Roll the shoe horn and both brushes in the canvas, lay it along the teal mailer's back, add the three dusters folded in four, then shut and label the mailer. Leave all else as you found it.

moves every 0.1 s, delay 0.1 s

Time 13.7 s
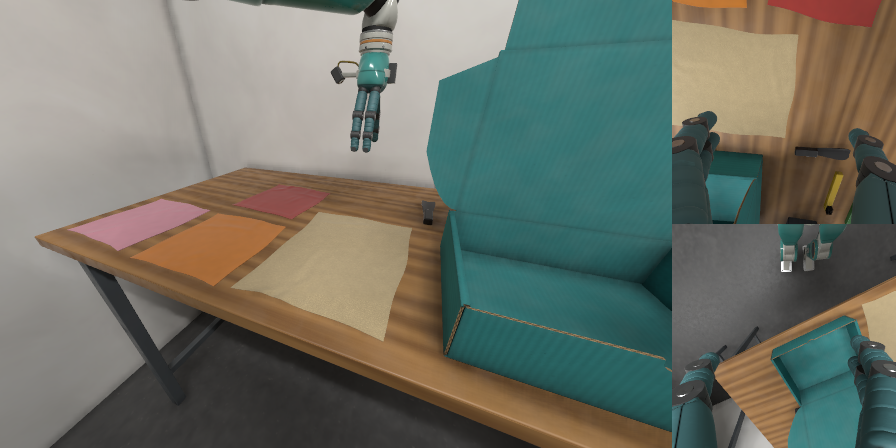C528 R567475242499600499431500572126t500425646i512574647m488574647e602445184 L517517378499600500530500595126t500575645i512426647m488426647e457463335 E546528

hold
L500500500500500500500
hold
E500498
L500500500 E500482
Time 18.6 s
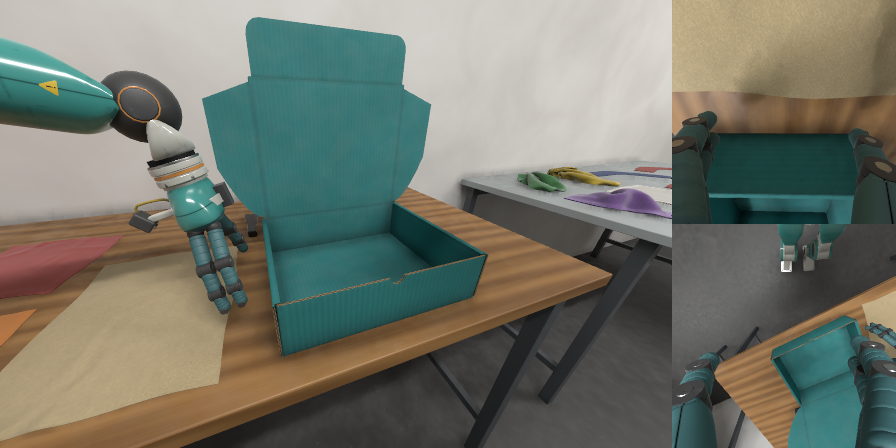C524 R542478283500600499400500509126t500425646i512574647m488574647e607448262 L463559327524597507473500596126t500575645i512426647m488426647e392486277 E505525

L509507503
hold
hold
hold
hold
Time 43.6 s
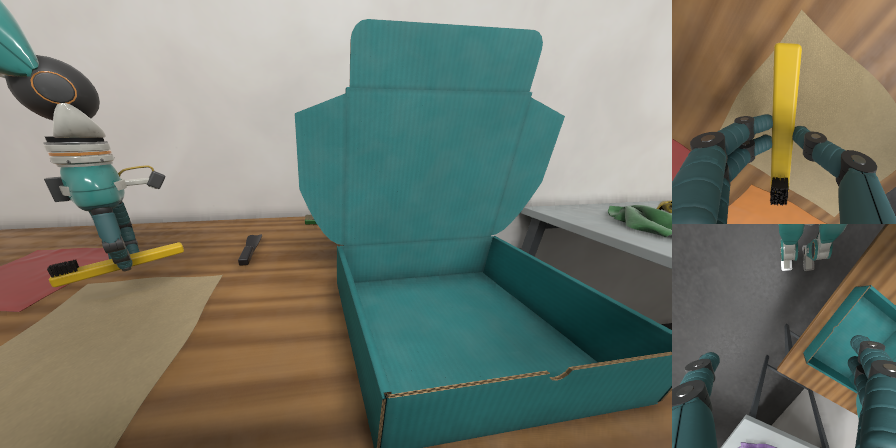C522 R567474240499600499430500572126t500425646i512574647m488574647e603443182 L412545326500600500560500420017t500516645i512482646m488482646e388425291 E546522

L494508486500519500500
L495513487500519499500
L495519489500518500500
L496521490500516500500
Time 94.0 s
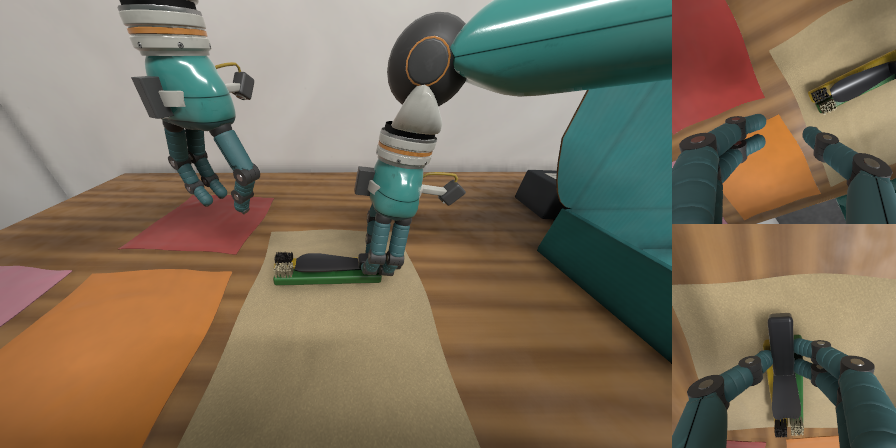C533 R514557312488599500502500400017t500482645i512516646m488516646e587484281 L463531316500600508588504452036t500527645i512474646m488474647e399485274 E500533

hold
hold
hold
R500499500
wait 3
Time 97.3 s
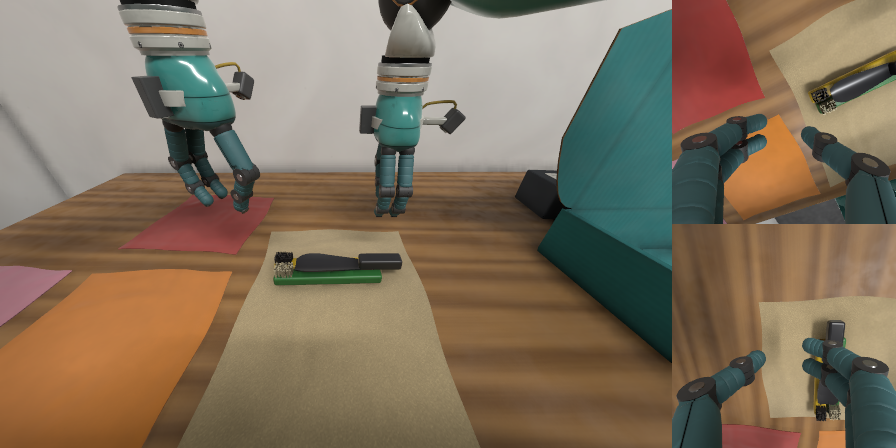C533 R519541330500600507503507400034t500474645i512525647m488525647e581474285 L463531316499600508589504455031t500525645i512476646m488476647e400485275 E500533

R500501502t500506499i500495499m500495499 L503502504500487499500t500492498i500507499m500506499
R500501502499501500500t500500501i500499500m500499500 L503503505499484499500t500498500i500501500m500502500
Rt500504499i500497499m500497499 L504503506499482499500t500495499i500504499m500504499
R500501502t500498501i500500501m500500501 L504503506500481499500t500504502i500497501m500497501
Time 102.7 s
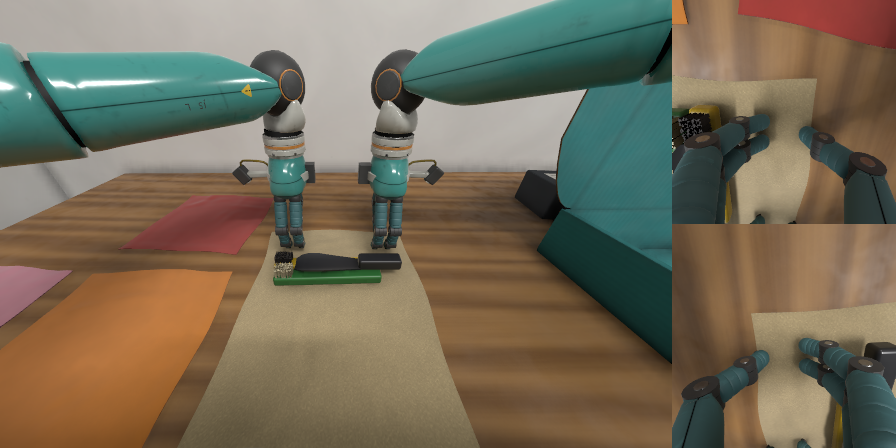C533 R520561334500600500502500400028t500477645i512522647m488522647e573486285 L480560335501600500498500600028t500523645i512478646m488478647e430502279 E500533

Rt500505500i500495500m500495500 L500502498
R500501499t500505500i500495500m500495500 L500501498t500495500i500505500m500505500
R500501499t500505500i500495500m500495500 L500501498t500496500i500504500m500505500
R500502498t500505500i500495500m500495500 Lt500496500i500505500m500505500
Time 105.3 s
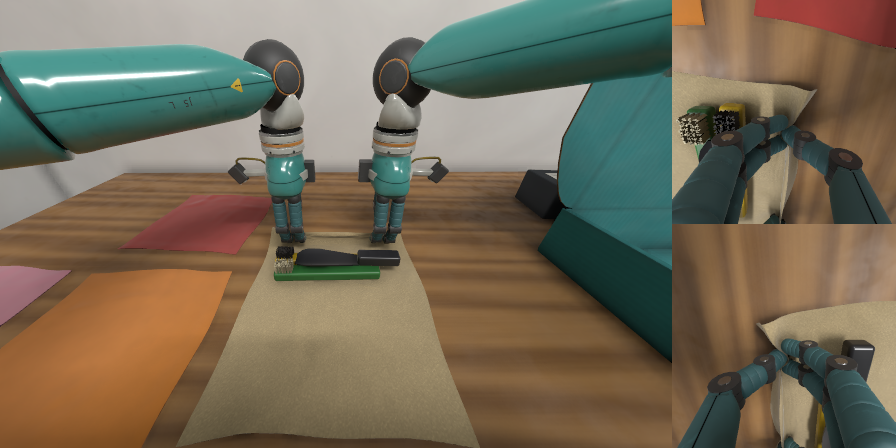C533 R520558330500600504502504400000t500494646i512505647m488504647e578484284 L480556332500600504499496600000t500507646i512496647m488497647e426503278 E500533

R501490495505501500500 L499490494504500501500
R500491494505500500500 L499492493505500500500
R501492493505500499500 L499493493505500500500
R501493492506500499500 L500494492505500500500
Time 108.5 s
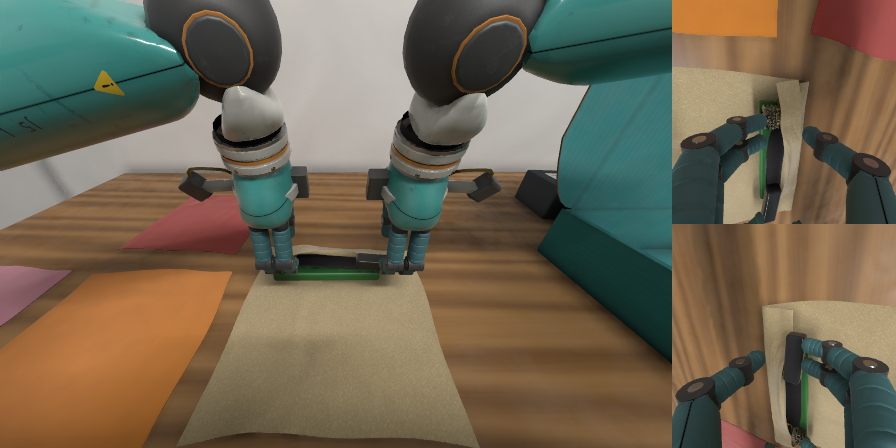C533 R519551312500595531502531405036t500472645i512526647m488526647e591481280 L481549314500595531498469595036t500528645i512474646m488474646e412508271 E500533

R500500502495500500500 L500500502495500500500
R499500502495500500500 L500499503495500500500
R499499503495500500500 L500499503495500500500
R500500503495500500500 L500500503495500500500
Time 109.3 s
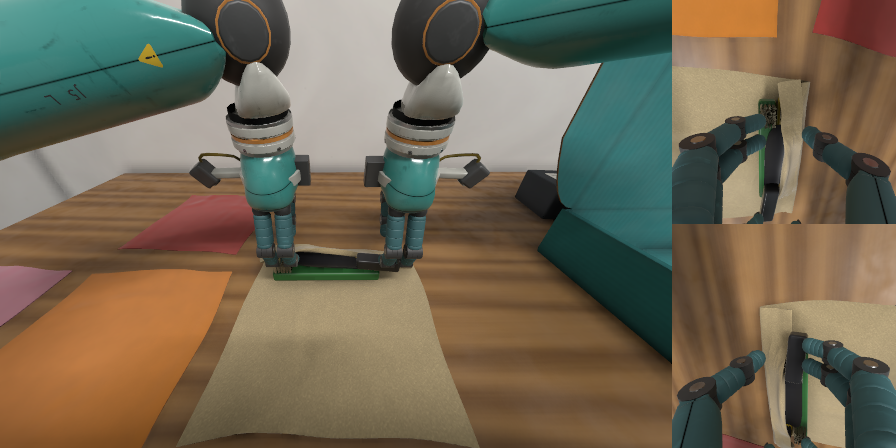C533 R519551314500598518502518402036t500473646i512526646m488526647e589480281 L481549315500598518498482598035t500527646i512474646m488474646e415506273 E500533

hold
hold
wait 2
R503500499498500500500 L500499501499500500500
R506500498497500500500 L499498501497500500500
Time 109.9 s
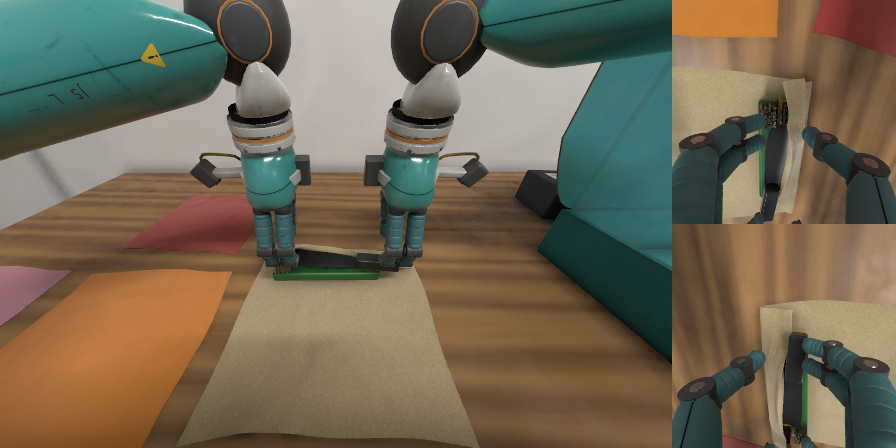C533 R520551314500599517502517401036t500473646i512526646m488526647e589480281 L481549315500598517498483598035t500527646i512474646m488474646e415506274 E500533

R509501498495500500500 L499496502497500500500
R511502497494500500500 L498496502496500500500
R510502497493500500500e505496499 L497496502496500500500
R509502498493500500500 L497496501496501500500e499490505
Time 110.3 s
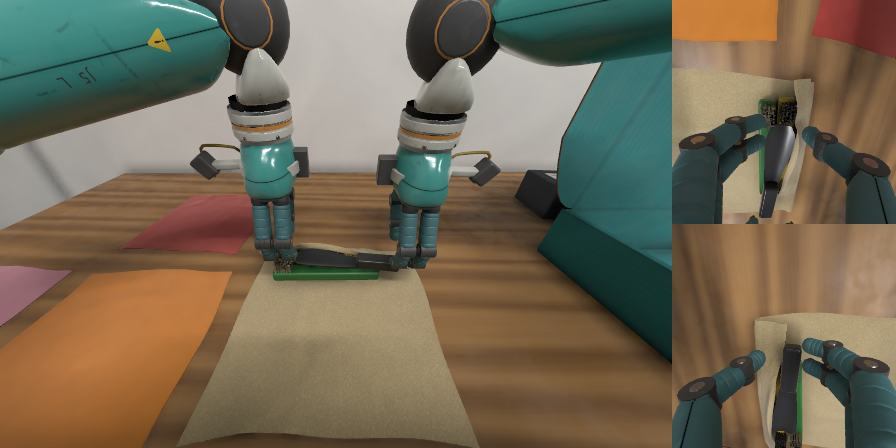C533 R524551312500600508502508400036t500473646i512526646m488526647e592480281 L480547316500599512498488599035t500527646i512474646m488474646e416504275 E500533

R507503499493500500500 L497496502495501500500e498487506
R506505498494500500500 L497495501495500500500e499488505
R504511498 L497496500495500500500e500493503
R503515499 L497496501495500500500e501495503
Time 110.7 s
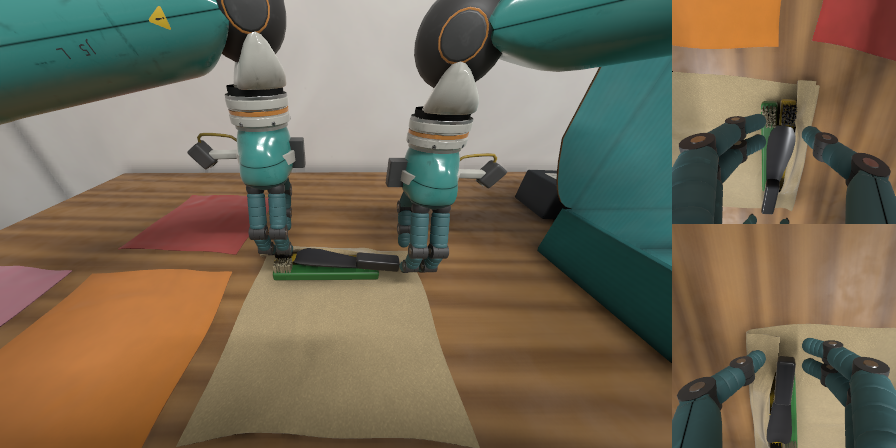C533 R527554312500600500502500400036t500473646i512526646m488526647e592480280 L479545316500600504499496600035t500527646i512474646m488474646e415499277 E500533

R502516499 L497498501496500500500e500495503
R501513499 L498499500497500500500e499493503
L499499500
R500502500
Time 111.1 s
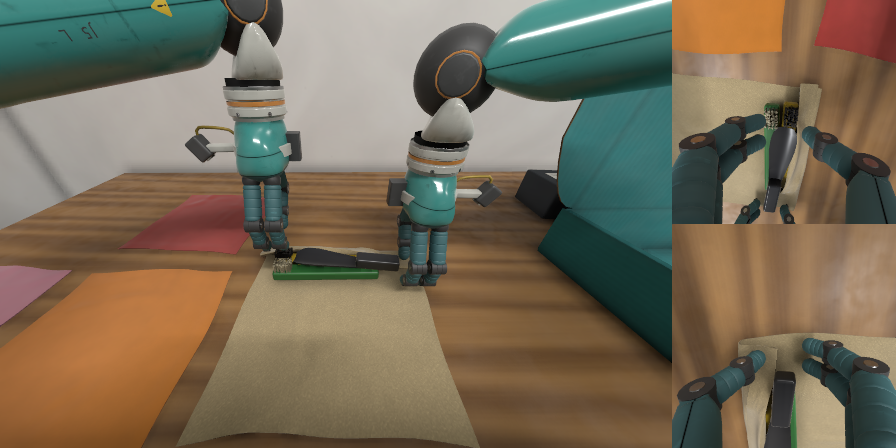C533 R527559311500600500502500400036t500473646i512526646m488526647e592483279 L478545316500600500498500600035t500527646i512474646m488474646e415497278 E500533

L500500500
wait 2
R500500500
R500501500
hold
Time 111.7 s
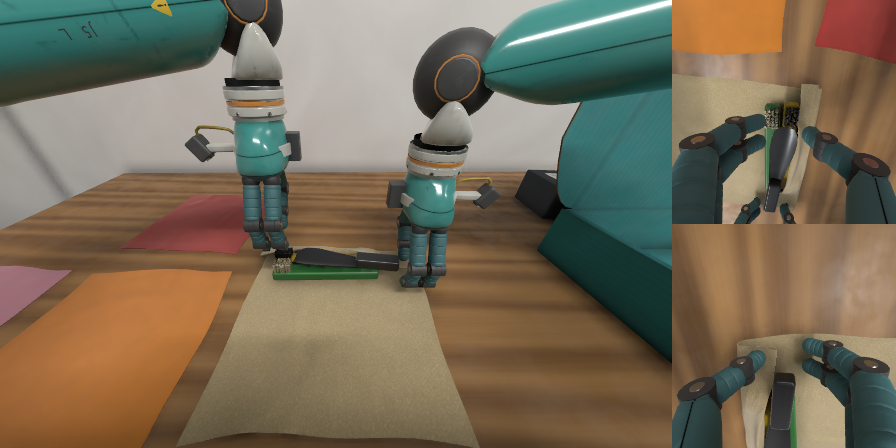C533 R527560311500600500502500400036t500473646i512526646m488526647e592483280 L478545316500600500498500600035t500527646i512474646m488474646e415497278 E500533

R500502500
hold
R500501500
R500501500
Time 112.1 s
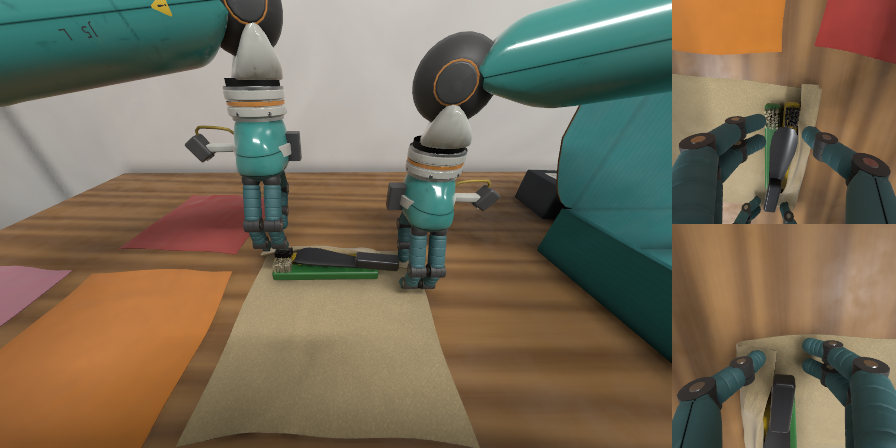C533 R527560311500600500502500400036t500473646i512526646m488526647e592484280 L478545316500600500498500600035t500527646i512474646m488474646e415497278 E500533

R500502500
hold
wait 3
R500501500
hold
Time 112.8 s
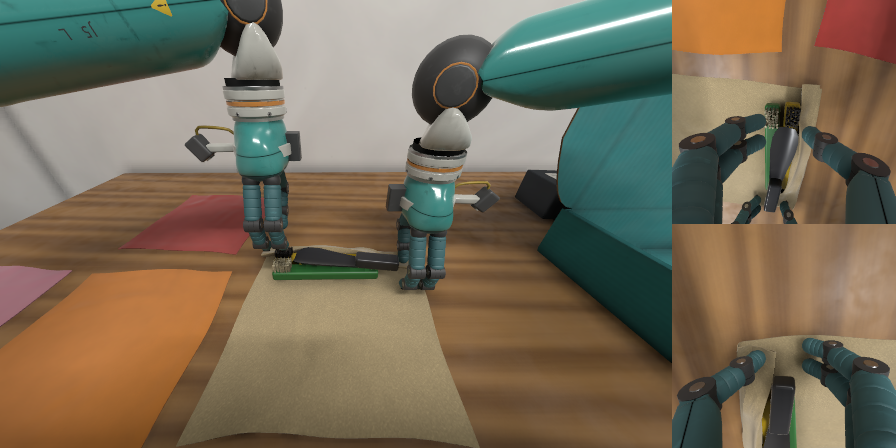C533 R527561311500600500502500400036t500473646i512526646m488526647e592484279 L478545316500600500498500600035t500527646i512474646m488474646e415497278 E500533

R500502500
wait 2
Rt500495500i500504501m500504500
R500501501t500485500i500513501m500515500
R500501502t500474499i500521500m500526499
R500502503t500464497i500532499m500537497
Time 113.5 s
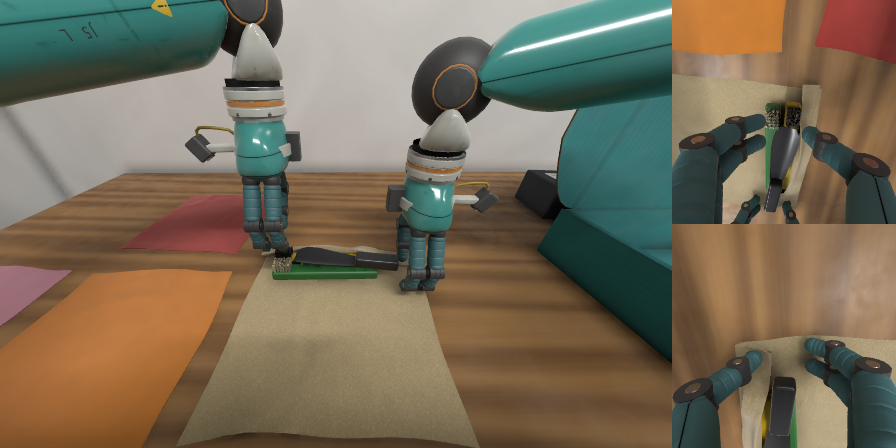C533 R527561312500600500502500400057t500461646i512534647m488537647e591484280 L478545316500600500498500600035t500527646i512474646m488474646e415497278 E500533

R500502503t500464496i500541496m500543494
R500501503t500473499i500542494m500533496
R500501503t500489502i500534493m500511501
R500500503i500512499m500500503
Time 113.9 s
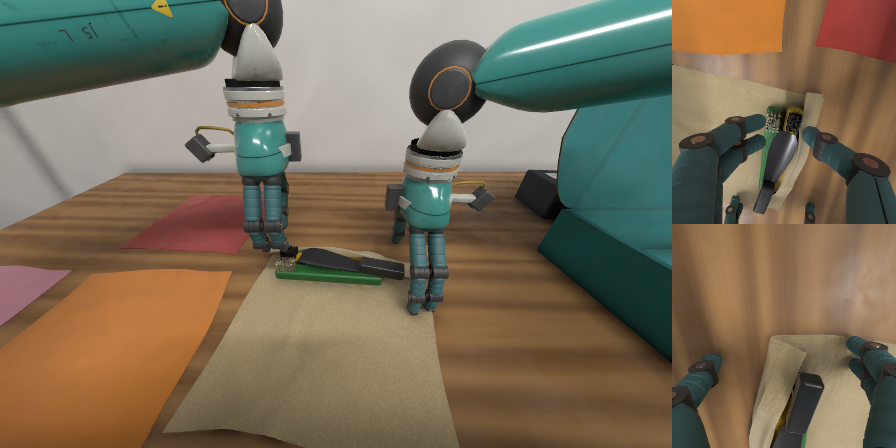C533 R527561313500600500502500400126t500425644i512580642m488578643e591484280 L478545316500600500498500600035t500527646i512474646m488474646e415497278 E500533

R500500503t500501501i500495503m500495503
R500501503i500488505m500497502
R500501503t500500499i500490504
R500501503t500501500m500498501
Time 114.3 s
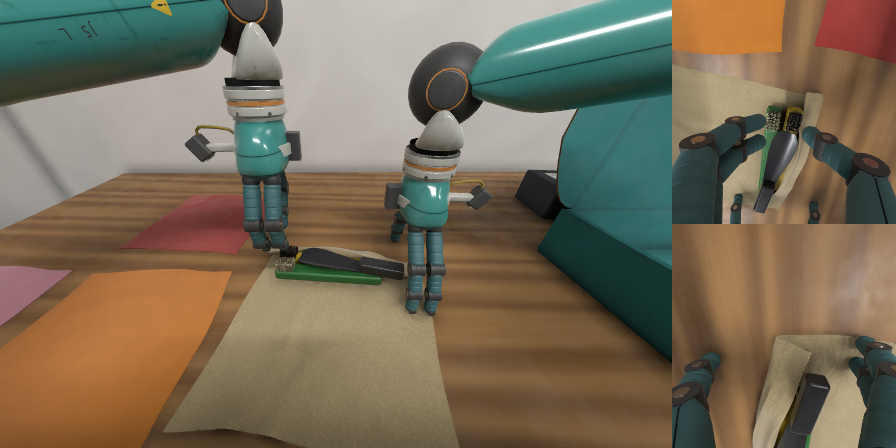C533 R527562314500600500502500400126t500426645i512575645m488574646e590484280 L478545316500600500498500600035t500527646i512474646m488474646e415497278 E500533

R500502504500500500500m500497501
R500502504i500497501m500497501
R500501503m500496501
R500501503i500496502m500496502
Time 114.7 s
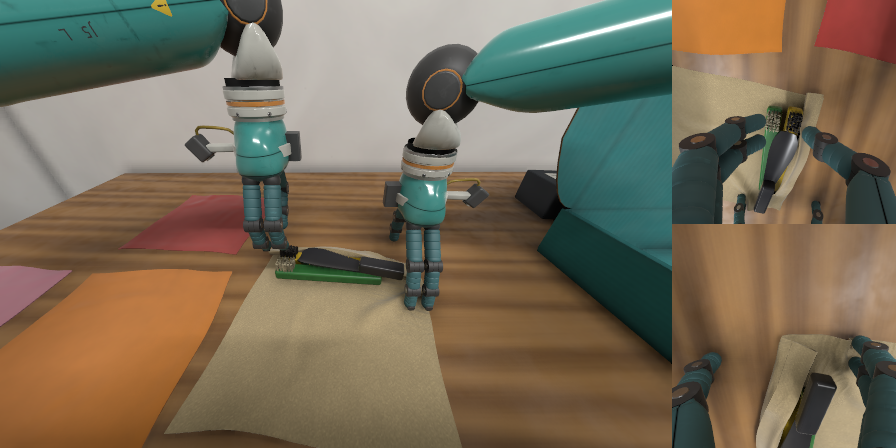C533 R527562316500600499502499400126t500427645i512574646m488574646e589485280 L478545316500600500498500600035t500527646i512474646m488474646e415497278 E500533

R500501504i500496502
R500501504t500499500
R500502503m500496501
R500502503i500496501
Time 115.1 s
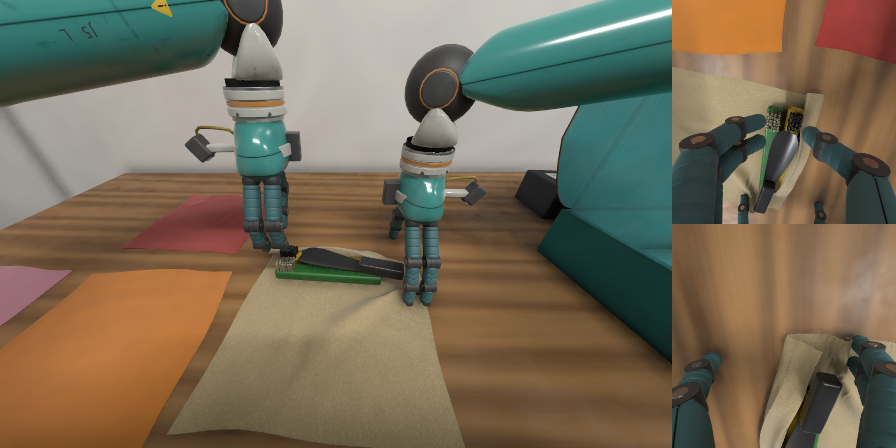C533 R527562317500600499502499400126t500427645i512573647m488573647e589485281 L478545316500600500498500600035t500527646i512474646m488474646e415497278 E500533

R500501504m500496501
R500501504
R500502504i500497501
R501501504
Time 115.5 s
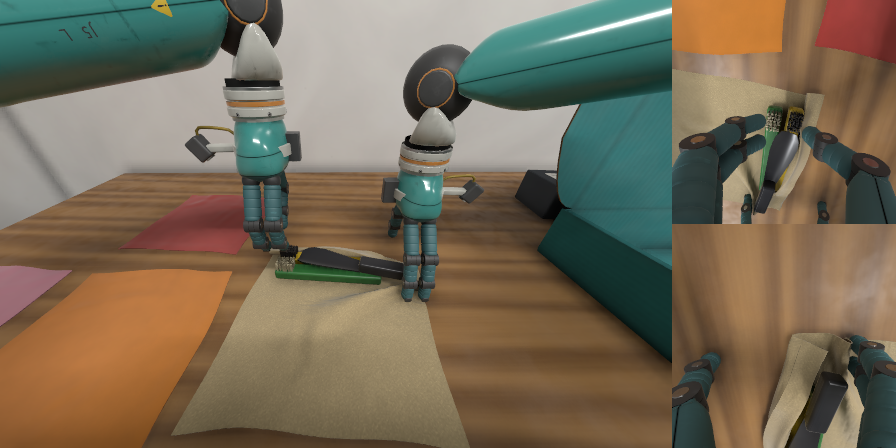C533 R527562319500600499502499400126t500426645i512571647m488571647e588485281 L478545316500600500498500600035t500527646i512474646m488474646e415497278 E500533

R501501504m500498501
R500502504
R500501503
R500501503i500498501m500498501
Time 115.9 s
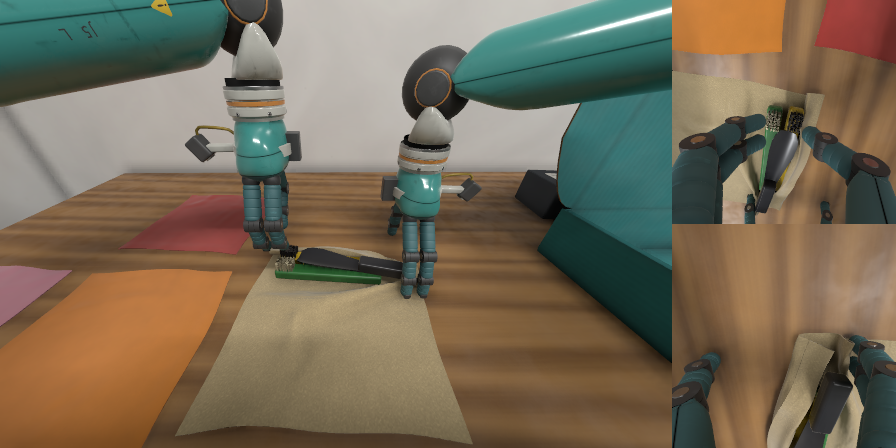C533 R527561320500600499502499400126t500426645i512571647m488572647e587485281 L478545316500600500498500600035t500527646i512474646m488474646e415497278 E500533

R500502504
R500501504
R500501504
R500502503
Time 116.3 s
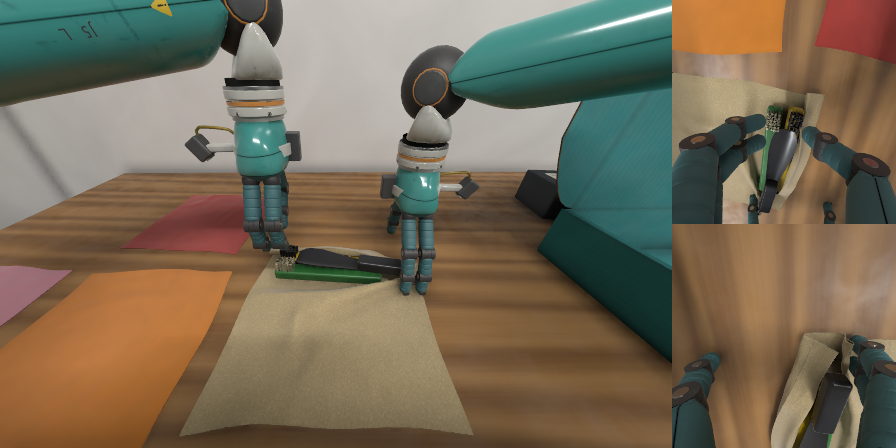C533 R527561322500600499502499400126t500426645i512572647m488572647e586485282 L478545316500600500498500600035t500527646i512474646m488474646e415497278 E500533

R500502503
R500501503
Ri500498500
R500502501
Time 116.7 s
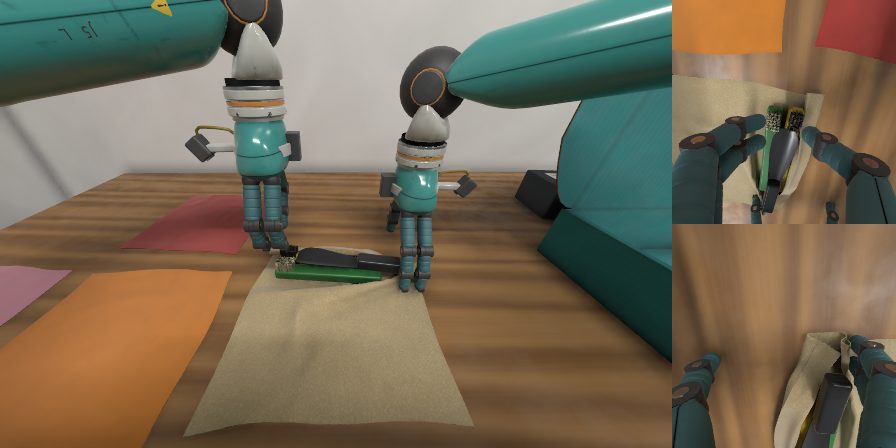C533 R527561323500600500502500400126t500426645i512571647m488572647e586485282 L478545316500600500498500600035t500527646i512474646m488474646e415497278 E500533

Rm500498500
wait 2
R501496500i500499501
R502489500
R502481500i500501500m500500501
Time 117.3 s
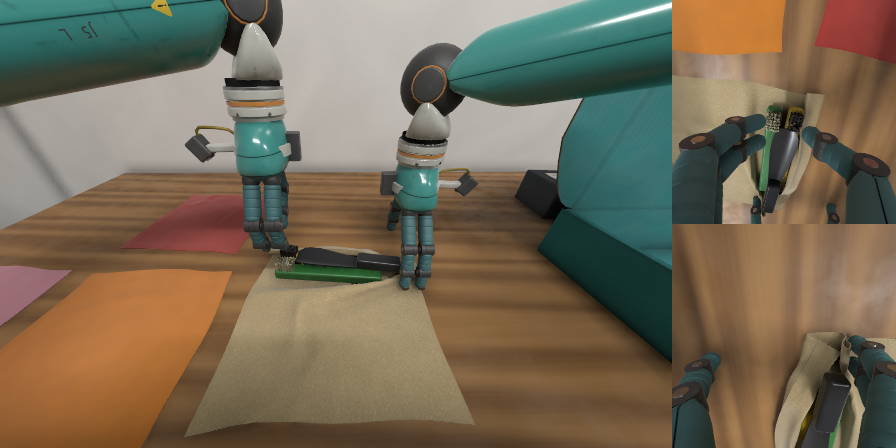C533 R528559323500600500502500400126t500426645i512571647m488571647e587483282 L478545316500600500498500600035t500527646i512474646m488474646e415497278 E500533

R501476499m500501500
R500476498
R497478496
R493478493m500501500
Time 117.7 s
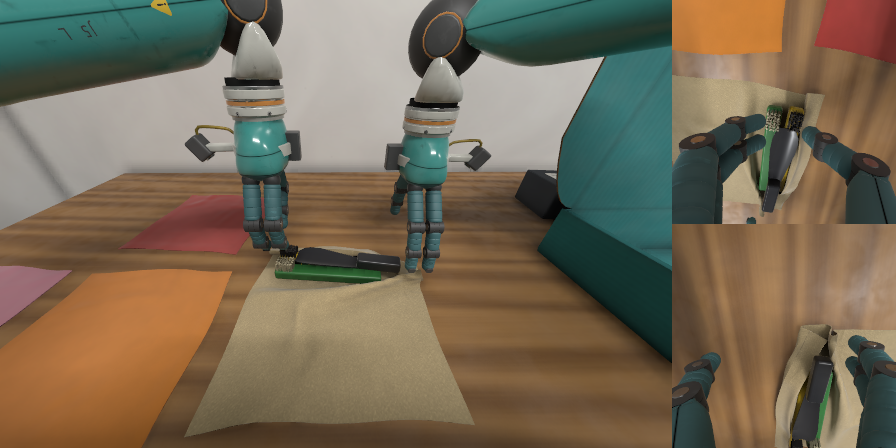C533 R527549322500600500502500400126t500426645i512572647m488571647e589478282 L478545316500600500498500600035t500527646i512474646m488474646e415497278 E500533

R490479489
R490485489
R492490491
R495495495
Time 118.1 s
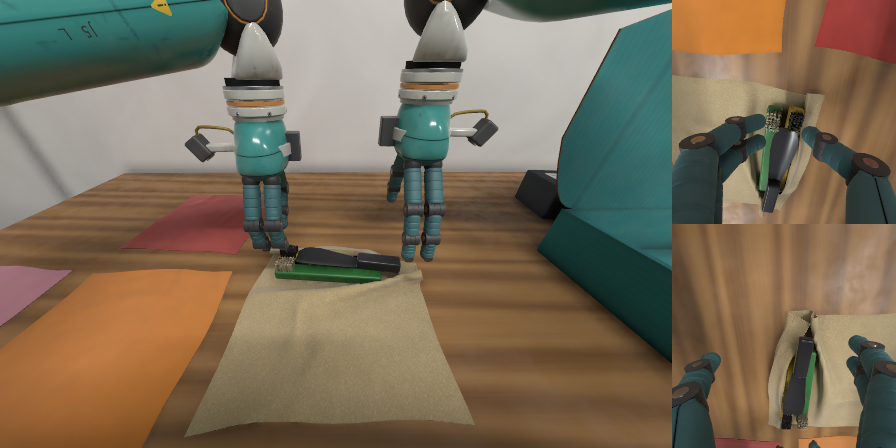C533 R523542317500600500502500400126t500426645i512572647m488572647e588475283 L478545316500600500498500600035t500527646i512474646m488474646e415497278 E500533

hold
R500500500
hold
E500502
E500517
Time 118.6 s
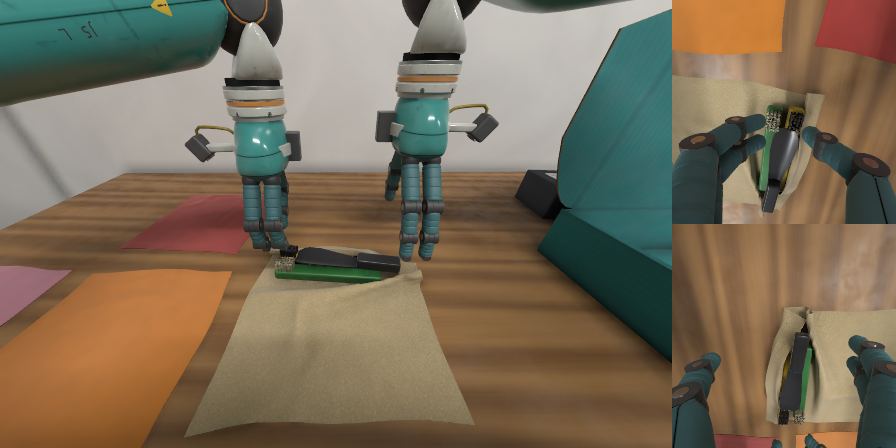C533 R523541317500600500502500400126t500426645i512572647m488572647e588475283 L478545316500600500498500600035t500527646i512474646m488474646e415497278 E500533

E500540
E500558
E500556
hold
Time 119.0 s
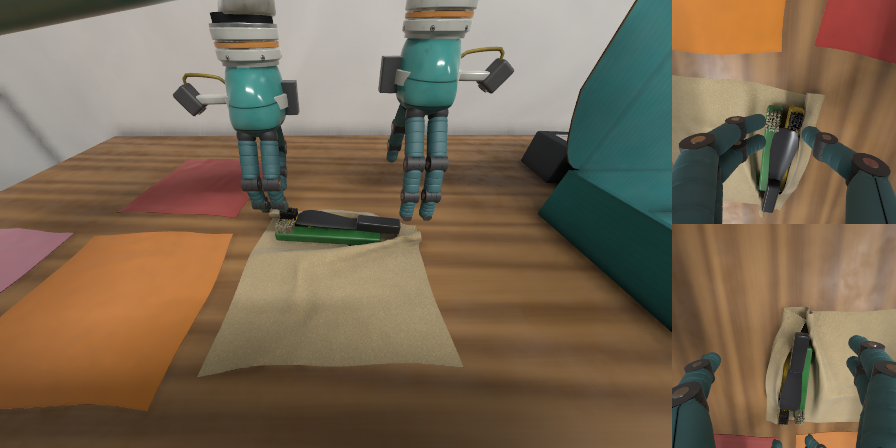C541 R524535316500600500501500400126t500426645i512572647m488572647e589469281 L479538316500600500499500600035t500527646i512474646m488474646e416491278 E500545

hold
hold
hold
hold
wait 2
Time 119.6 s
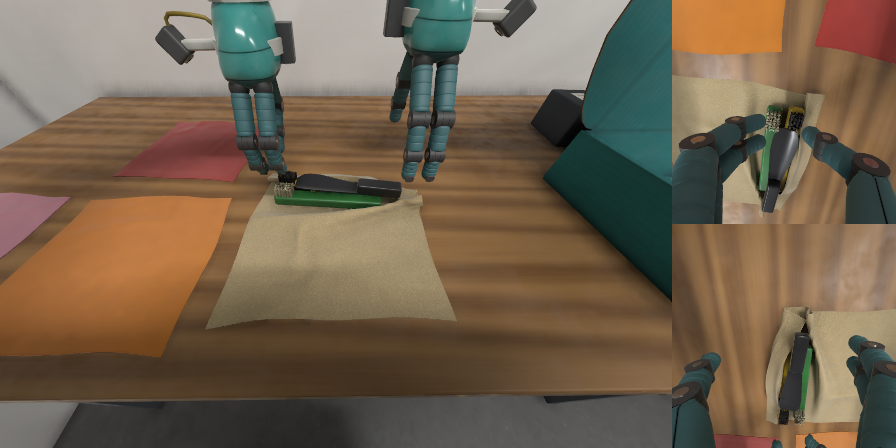C548 R525536321500600500501500400126t500426645i512572647m488572647e590470287 L480539320500600500499500600035t500527646i512474646m488474646e417492282 E500548

L500501500500501500500t500507500i500493500m500493500
L501503500500502500500t500513500i500487500m500487500
L502505500500503500500t500512500i500488500
L502506500500504500500
L502506500500505500500m500497500
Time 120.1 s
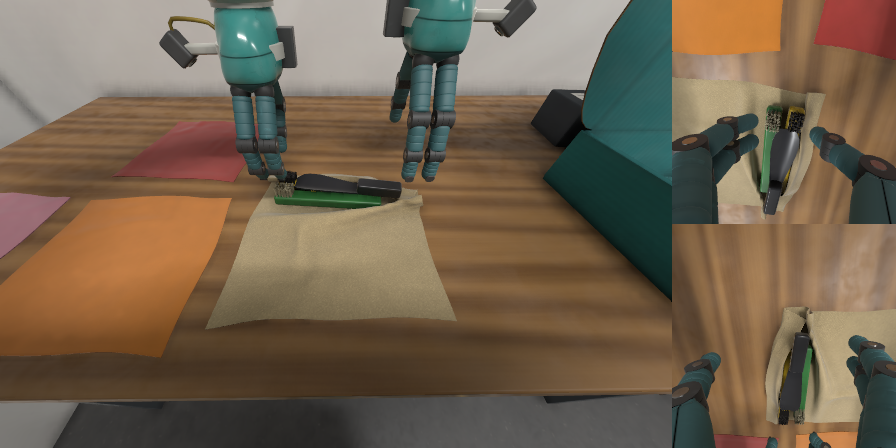C548 R525536321500600500501500400126t500426645i512572647m488572647e590470287 L480541320500600500502500600057t500538646i512464646m488463646e417492282 E500548

L501505500500505500500
L501504500500504500500
L501503500
L501502499500501500500
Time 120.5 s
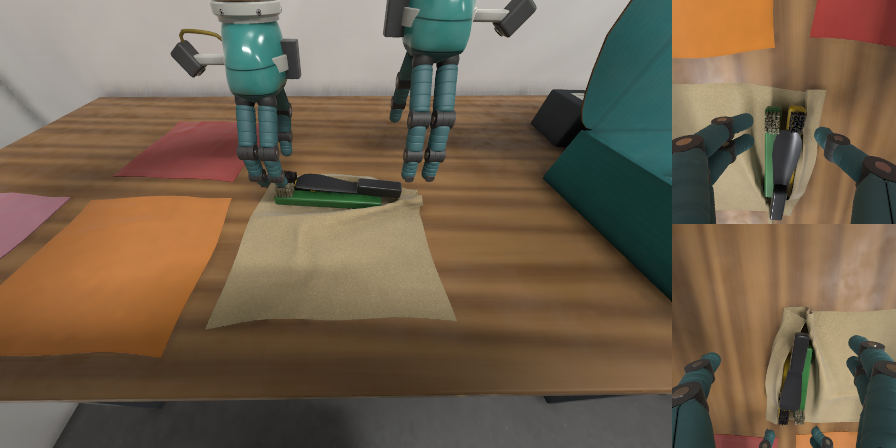C548 R525536321500600500501500400126t500426645i512572647m488572647e590470287 L481543321500600500508500600060t500539646i512462646m488462646e418493282 E500548

hold
L500500500
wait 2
L500502500
L500505500
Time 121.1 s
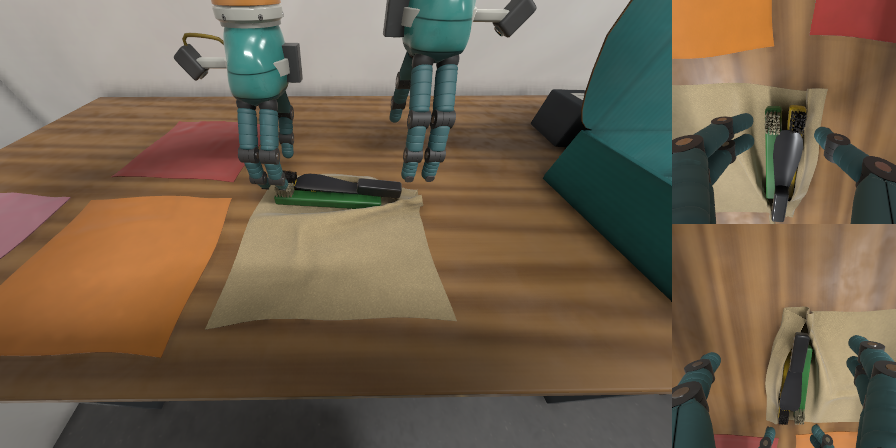C548 R525536321500600500501500400126t500426645i512572647m488572647e590470287 L481543320500600500509500600060t500539646i512462646m488462646e418493282 E500548

L500509500
L500510500
L500511500
L500511500
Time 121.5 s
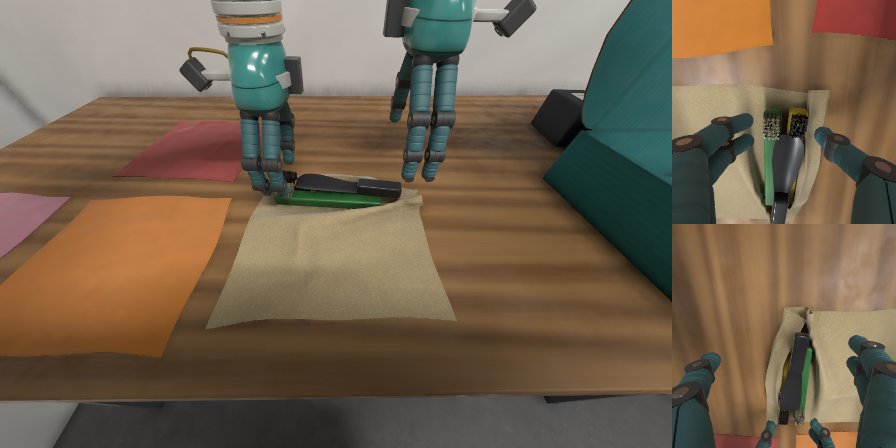C548 R525536321500600500501500400126t500426645i512572647m488572647e590470287 L481547320500600500509500600060t500539646i512462646m488462646e418495281 E500548

L500509500
L500506500
hold
hold
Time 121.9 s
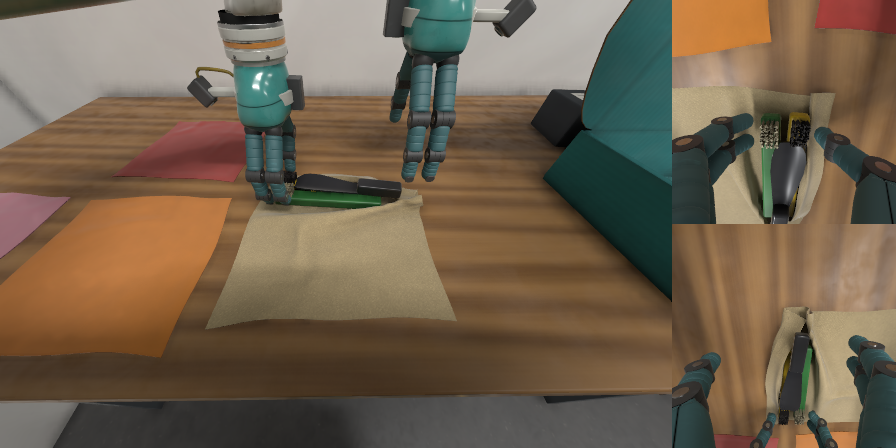C548 R525536321500600500501500400126t500426645i512572647m488572647e590470287 L481551320500600500509500600060t500539646i512462646m488462646e418496281 E500548

hold
Lt500495500i500505500m500505500
hold
Lt500495500
Lt500495500i500505500m500505500
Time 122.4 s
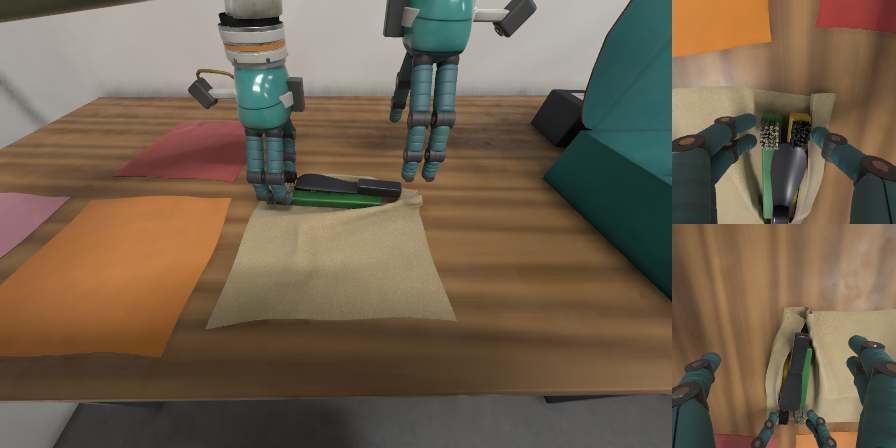C548 R525536321500600500501500400126t500426645i512572647m488572647e590470287 L481551320500600500509500600053t500536646i512465646m488465646e418496281 E500548

Lt500495500i500505500m500505500
Lt500495500i500505500m500505500
Lt500495500i500505500m500505500
Lt500495500i500505500m500505500
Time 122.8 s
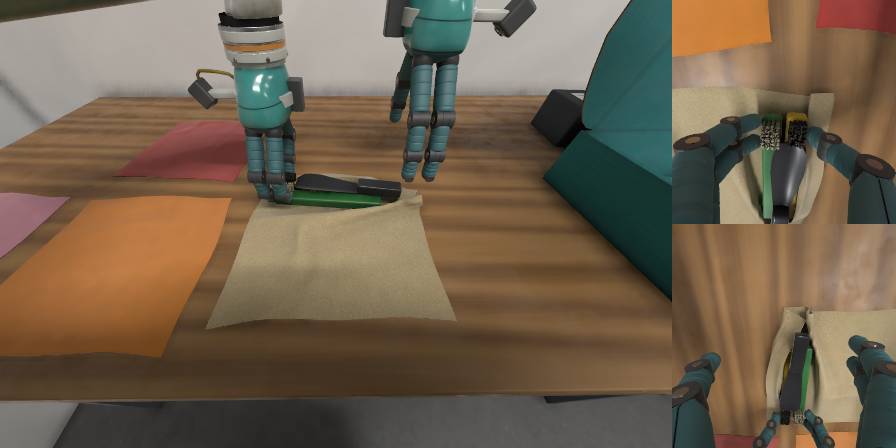C548 R525536321500600500501500400126t500426645i512572647m488572647e590470287 L481551320500600500509500600042t500530646i512471646m488471646e418496281 E500548

Lt500495500i500505500m500505500
Lt500494500i500505500m500505500
Lt500498499i500501500m500501500
Lt500492498i500505499m500505499
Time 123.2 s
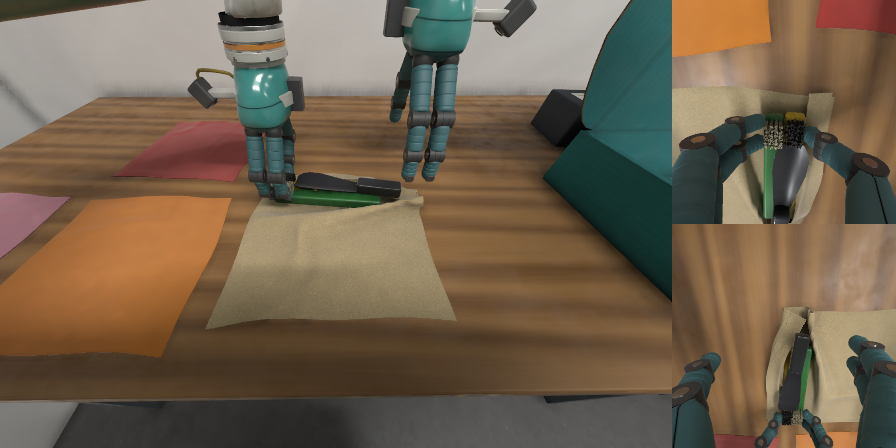C548 R525536321500600500501500400126t500426645i512572647m488572647e590470287 L481550320500600500509500600036t500527646i512474647m488474647e418496281 E500548

Lt500485495i500510497m500510497
Lt500480493i500515496m500515496
Li500515496m500515496
Li500516495m500516495
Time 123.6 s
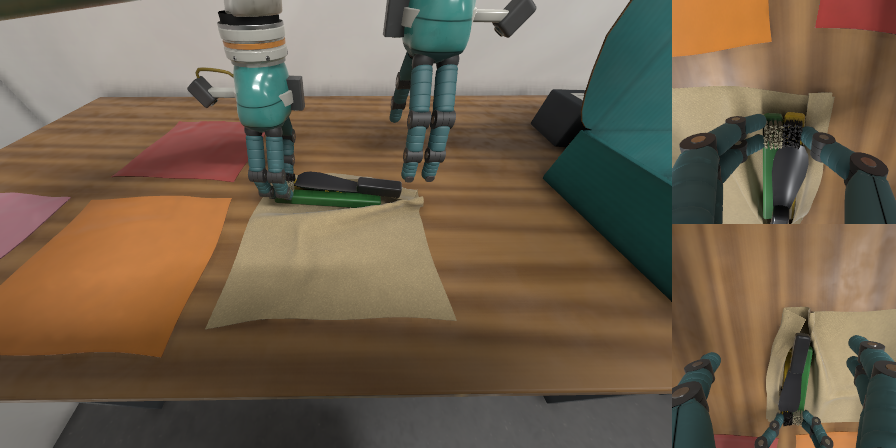C548 R525536321500600500501500400126t500426645i512572647m488572647e590470287 L481550320500600500509500600032t500524645i512475646m488475646e418496281 E500548

Lm500516495
hold
Lt500482494
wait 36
Li500516495
hold
hold
hold
hold
hold
hold
Lm500516495
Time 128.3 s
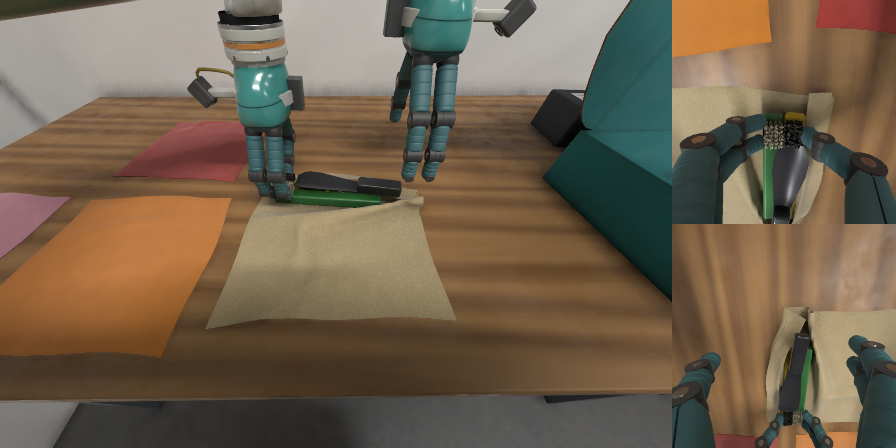C548 R525536321500600500501500400126t500426645i512572647m488572647e590470287 L481550320500600500509500600032t500524645i512475646m488475646e418496281 E500548

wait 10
L500500500
L500499500500500499500
L500497500
L500495499
L500494499500500499500t500482494
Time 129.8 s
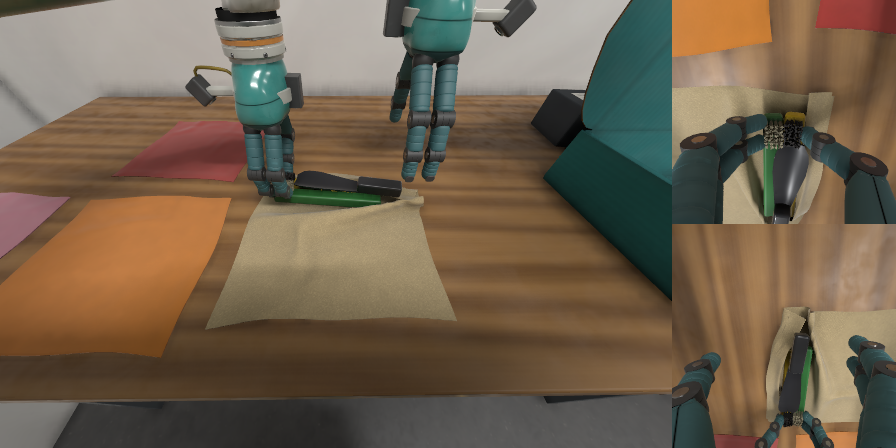C548 R525536321500600500501500400126t500426645i512572647m488572647e590470287 L481549320501600500509500600031t500524645i512476646m488475646e418496281 E500548

L500494499
L500494499500500499500
L500494500
L500494500500500499500
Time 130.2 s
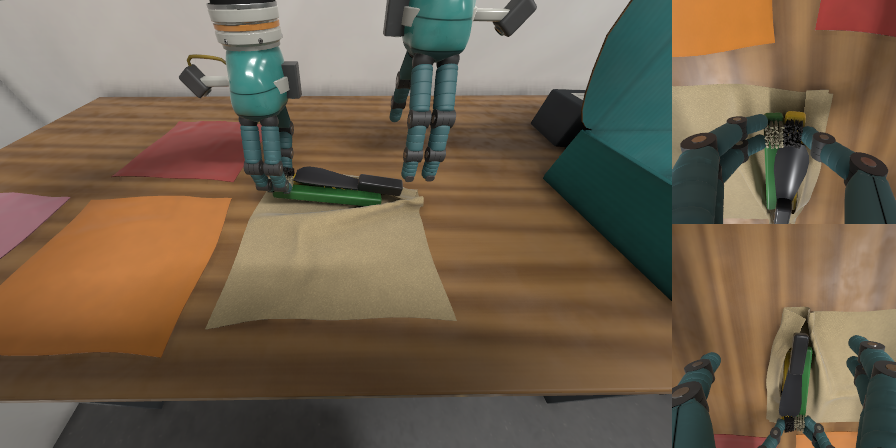C548 R525536321500600500501500400126t500426645i512572647m488572647e590470287 L481547320502600500509500600031t500524645i512476646m488476646e417495281 E500548

L500494499
L500495499500500499500
L501497499
L500499500500500499500
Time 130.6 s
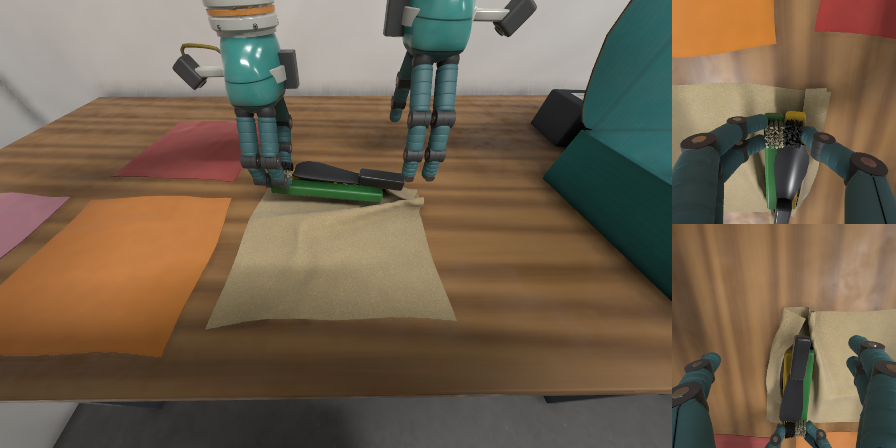C548 R525536321500600500501500400126t500426645i512572647m488572647e590470287 L481544319503600500509500600031t500524645i512476646m488476646e416494281 E500548

L500500500
L500500500
hold
hold
Li500514496
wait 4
L500498498500500499500
